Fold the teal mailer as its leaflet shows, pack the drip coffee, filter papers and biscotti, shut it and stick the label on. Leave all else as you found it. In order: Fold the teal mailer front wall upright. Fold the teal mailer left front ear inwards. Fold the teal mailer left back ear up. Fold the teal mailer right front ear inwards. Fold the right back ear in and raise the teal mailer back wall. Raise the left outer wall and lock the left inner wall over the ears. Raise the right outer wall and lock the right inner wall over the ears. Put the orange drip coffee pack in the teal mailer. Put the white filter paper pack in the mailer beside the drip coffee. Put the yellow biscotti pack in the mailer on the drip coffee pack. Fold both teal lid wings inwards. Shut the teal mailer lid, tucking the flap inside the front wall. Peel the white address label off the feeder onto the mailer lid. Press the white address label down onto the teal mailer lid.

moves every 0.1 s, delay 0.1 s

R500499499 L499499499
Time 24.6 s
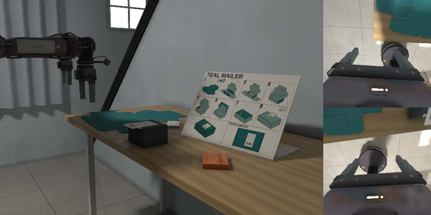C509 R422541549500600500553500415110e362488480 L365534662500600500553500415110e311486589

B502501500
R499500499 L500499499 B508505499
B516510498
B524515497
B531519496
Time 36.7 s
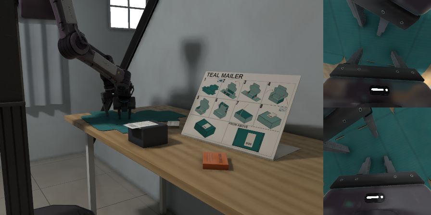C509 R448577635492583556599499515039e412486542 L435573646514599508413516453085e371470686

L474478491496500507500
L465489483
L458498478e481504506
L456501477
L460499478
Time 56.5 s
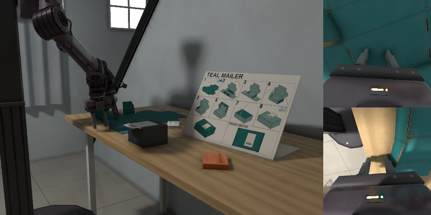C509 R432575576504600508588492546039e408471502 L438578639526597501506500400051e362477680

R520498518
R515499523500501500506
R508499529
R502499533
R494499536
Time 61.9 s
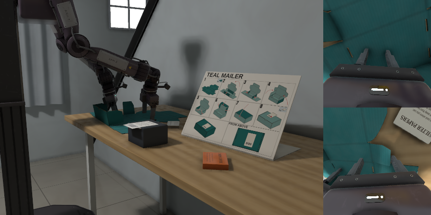C509 R480565609489592536543538418081e410485561 L438578639526597502506500400050e362477680

R492480515518501505500
R494492511510500503500e502498507
Re508501492
R498504505502500501483e511501486
R495502511504501501500e504501489
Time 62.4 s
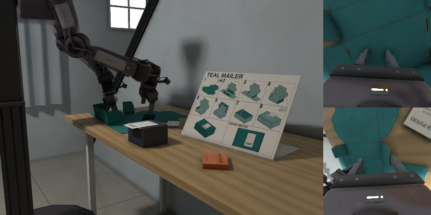C509 R479560611487588546541547422081e411485563 L438578639526597502506500400050e362477680

R489498520508502500465e493502497
R485502529506502498500
R482514534501501497460
R481527535496500497460
R485539530492500496478
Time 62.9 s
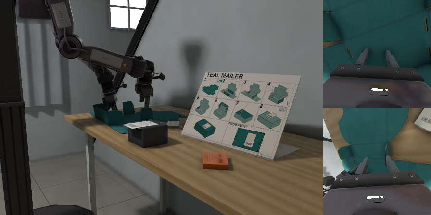C509 R471564624494590543542541419030e404486561 L438578639527596501506500400050e362477680

R493534520491500494500
R495522514491500493500
R494518508492500494500
R496514505495500496500
R500502500500500500500
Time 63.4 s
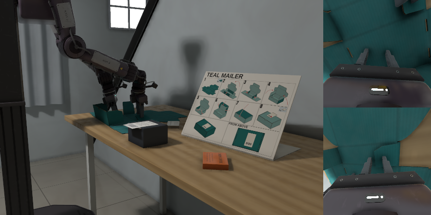C509 R469574629503595530545525415030e407486558 L438578639526597501506500400050e362477680

R504486495506500504492
R510481486501500505500
R517486477486499503485
R523493475476497502500
R526499476474497503500
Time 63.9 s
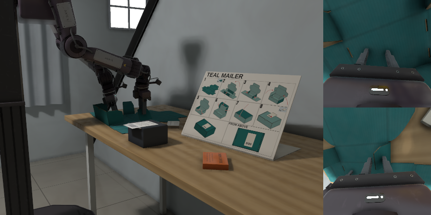C509 R475567621497599516546515412019e412485559 L438578639526597502506500400050e362477680

R522500483480499502500
R510500492491500501485
hold
hold
hold
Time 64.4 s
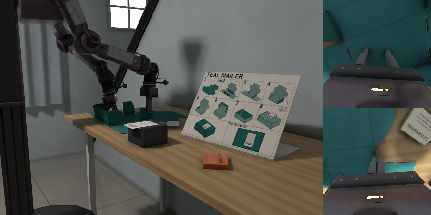C509 R481567617496600498546501411002e421482562 L438578639526597501506500400050e362477680

R497497497503500493500
R493494497506499487500
R491493495508499484500
R489493494508500485500
R487494493508500486500
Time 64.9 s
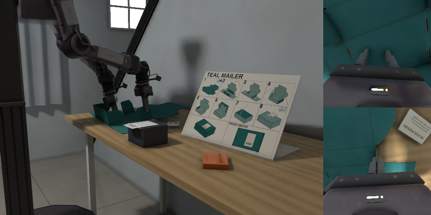C509 R478564615519598510546500411002e411486545 L438578639526597501506500400050e362477680

R484494493507499487500
R480496492504499492500
R476498491502498498500
R474501491501498501500
R473505491500498501500
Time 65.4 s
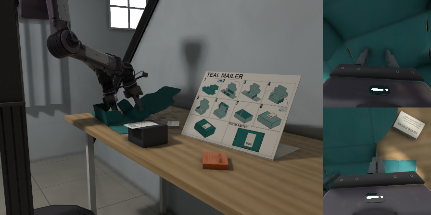C509 R470562610535592518545501411003e405484527 L438578638525597501505500400050e362477680

R473510491499497501500e495496485
R473514491499497502500
R476518492498497502500
R478521493498497502500
R483522495
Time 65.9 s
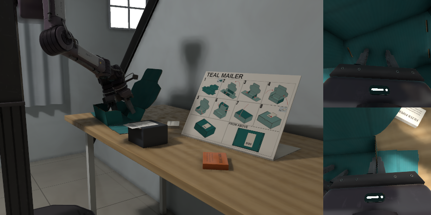C509 R460567605539590520545500411003e403482520 L438578638526596501505500400050e363477680

R486524497
R491524499498498503500
R495521501 L500512504
R500513503 L500504504
R502506504 L499492503
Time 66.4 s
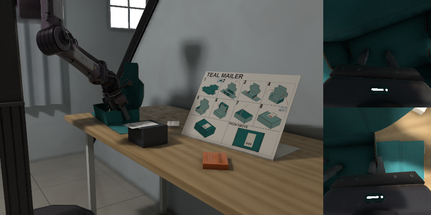C509 R456573604538591519546500411003e402483521 L438578639526596501505500400050e362477680

R502503503 L491470500
L482449497500499500496
R496503499 L474445500497498499500e470491523
L472450508494496498487
L470468527490494497500
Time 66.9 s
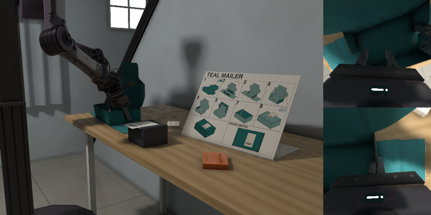C509 R458573605537591519547500412002e402483521 L429555640527596498509495401038e348474691

L469486543486492496491
L469495550484491496500
L470497552484492497491
L472500551484492498500
L475503551484492498492
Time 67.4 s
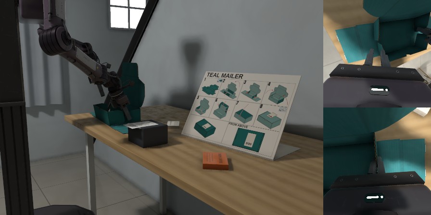C509 R458573605537591519546500411002e402483521 L411551669536590474524464410014e323456706

L481511551484493498500e489480510
L488519551484493499495
L494525549484493500500
L497528545484493500495
L500536529488495500500e538523493
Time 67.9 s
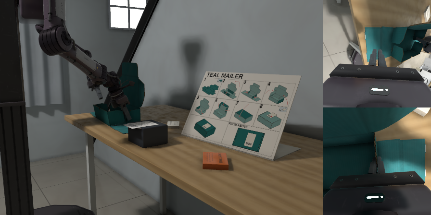C509 R458573605537591519546500411002e402483521 L406562695541579455534441427000e326455707

L502544513492497500500e548524490
L503535506e541518490
L501515503500499501500e520507495
Le505502500
L498500500
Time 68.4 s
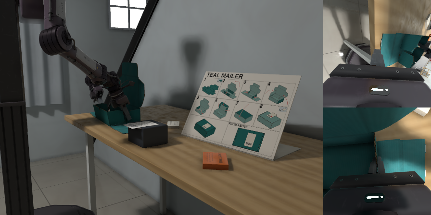C509 R457573605537591519547500412002e402482521 L407575699542576450536435433000e341462704

hold
hold
hold
L500499498
hold
hold
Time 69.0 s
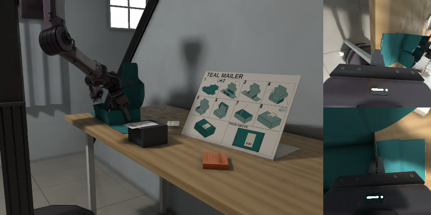C509 R457573605537591519546500411002e402483521 L407575699542576450536436432000e340462704

hold
R498502499502499502500 L501499497
R498502498505499504500 L503499496
R498502498506500504500 L502499496
R498502498505500504500 L502499495
R498502499503500503500 L506499486499500499500
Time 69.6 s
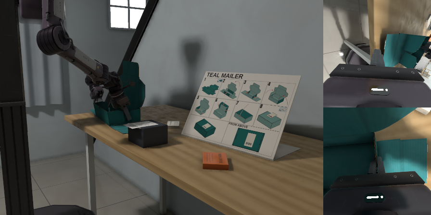C509 R458573604533591526547508412002e400482519 L408575697542576450536436433000e340462704

L512496477497501498500
L511488479495501498500
L508479485493500497500
R496502501499499501500 L507473484491501496500
R496502501497499499500 L508470483491501496510
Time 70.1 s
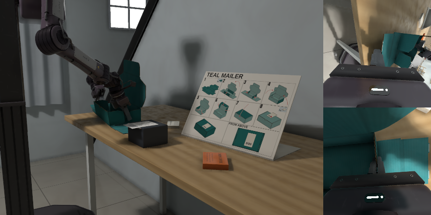C509 R458573604533591525546508412002e400482519 L413568688545568442532427439000e338461704

R496503501495499498500 L510470480493501497509
R496503501495499497500 L511472478497500498529
R495504501497499497500 L512477475498500499500
L513482474499500499540
R495505499499498499500 L514488473499500500540
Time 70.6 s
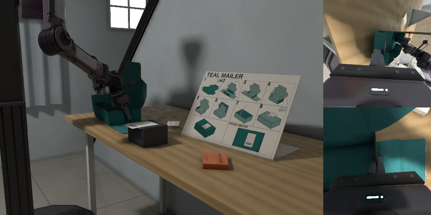C509 R458572605538591519546500411002e402483521 L420554676546562437529422444008e333459706

R496504499 L515493472499500500540e506504498
L516498468499500499540
L517501467499500499527
L515503471501499500500
L512505476505498501500
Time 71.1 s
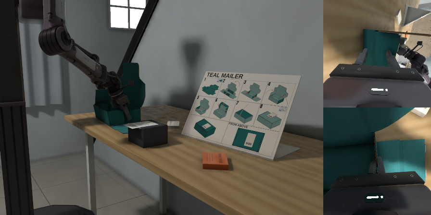C509 R458572605538590520546500411002e402483521 L428553660547562437529422445061e336463702

L508509482511496502500
L506510487517495503500
L503510492523494504500
L501509495527493504500
L500509497529493503500
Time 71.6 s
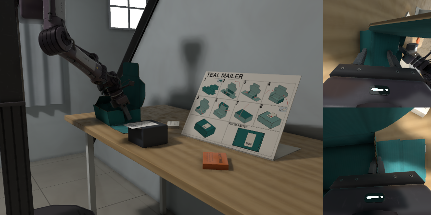C509 R458572605538591520546500411002e402483521 L431558654548581467539446425061e334467699

L499510499530495503500
L499510501529496503500e512511489
L498510502526497502494e517510490
L497511503522498501500
L497512503518499501480
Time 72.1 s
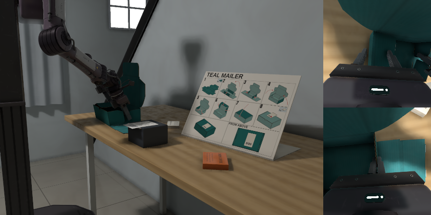C509 R458572605538591520546500411002e402483521 L431562654546588510547485413060e340472693

L497512502513500500500
L497512503508501500485
L498517503503501503500
L499522501499500507490
L497521503499500507490
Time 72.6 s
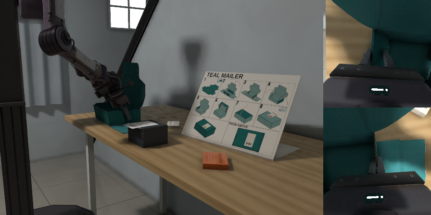C509 R458572605538591520547500412002e402483521 L431566655546586523547498412035e345474690

L496518504500501504490
L496516504501501503490
L496515504501501502490
L496515503501501502490
L497515503501501502490
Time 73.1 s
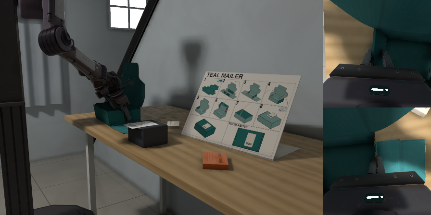C509 R458572605538590520547500411002e402483521 L431567655544587521547498412029e344474690

hold
hold
hold
L497513502501501503490
hold
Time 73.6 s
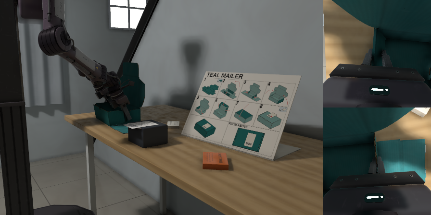C509 R458572605538590520546500411002e402483521 L431567655543588522547498412026e344475690

hold
hold
L498512501501501502490
hold
L498511500501501502490
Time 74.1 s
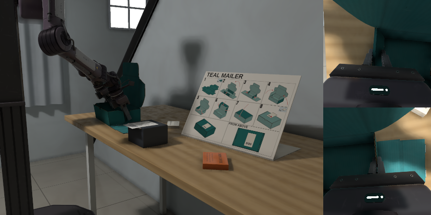C509 R458572605538590520546500411002e402483521 L431568656543588522547499412023e344475690

L498511500501500502490
L498510500501501501490
L499510499500501501500
hold
L499509499501501502490
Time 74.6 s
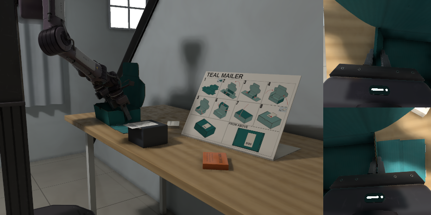C509 R458572605538591520546500411002e402483521 L430568656543588522548499412020e344475690

hold
L499508498500501501491
L499508498500501501491
L500508497501501501492
L500507497501501501492
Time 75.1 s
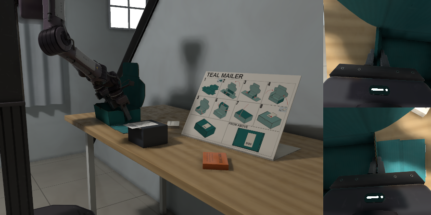C509 R458572605538591520546500411002e402483521 L430568656542588522548499412016e344475690

L500507497500501501492
L500507496500501501493
L500507496500501501493
L501506495500501501494
L501506494500501501495
